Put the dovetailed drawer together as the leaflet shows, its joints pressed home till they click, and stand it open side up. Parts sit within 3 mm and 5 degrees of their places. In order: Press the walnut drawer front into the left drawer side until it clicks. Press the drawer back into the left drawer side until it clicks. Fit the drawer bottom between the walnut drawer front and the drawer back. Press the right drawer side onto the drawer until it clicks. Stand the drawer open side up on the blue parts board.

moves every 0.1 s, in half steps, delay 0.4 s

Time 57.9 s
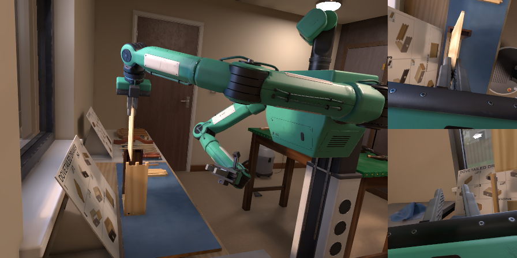C511 R522578470433463436431500572030e521568583 L445535473490594533595499532005e532498413

L503510498
L505504497
hold
hold
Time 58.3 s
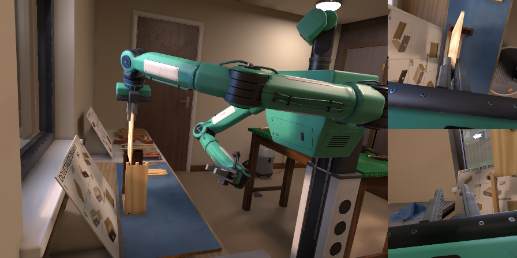C511 R522578470433463436431500572030e521568583 L445541472490594533595499532005e532501412

hold
L504510499
L504524499
L504542499
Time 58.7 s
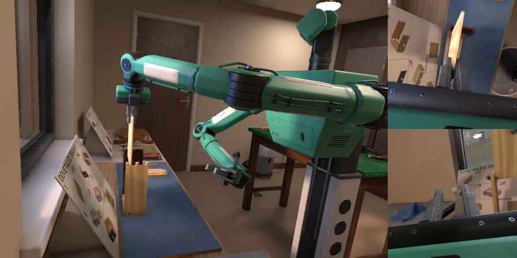C511 R522578470433463436431500572030e521568583 L445542472490594533595499532005e532502411

L504558499
L504566499
L504568499
L504568499
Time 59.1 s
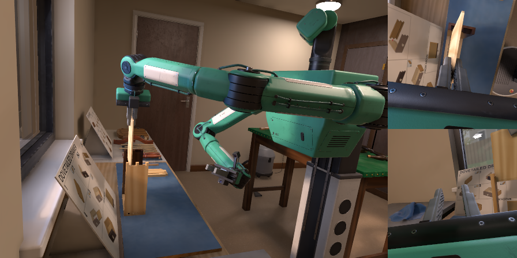C511 R522578470433463436431500572030e521568583 L445546472490594533595499532005e532505411

L504568499
L506568501
L504566499
L504552499
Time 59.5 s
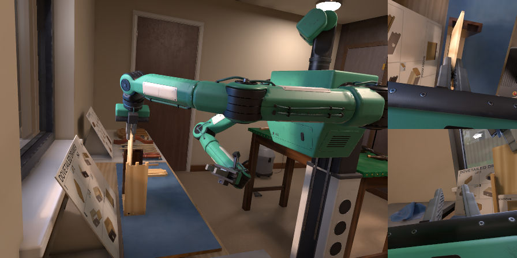C511 R522578470433463436431500572030e521568583 L445559472490594533595499532005e533511411

L504540499
L504528499
L504518499
L504510499
